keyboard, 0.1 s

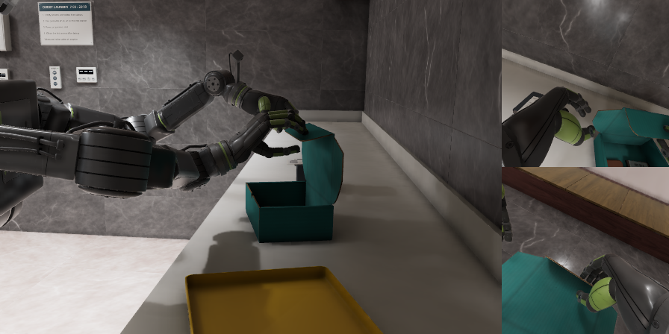R 92 140 993, 95 25 20, 24 -97 6, 24, tips 16 31 123, 22 70 126, 4 70 125, -12 69 122, -27 70 109. L 85 136 1195, 35 60 -72, -91 4 -41, 24, tips 15 -27 124, 24 -67 125, 7 -66 126, -10 -40 66, -21 -39 60. Base. Camera 319, 0 19 98, 100 -1 0

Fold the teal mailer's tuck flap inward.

R> d1 f1 z5 thumb -1 0 1 L> x1
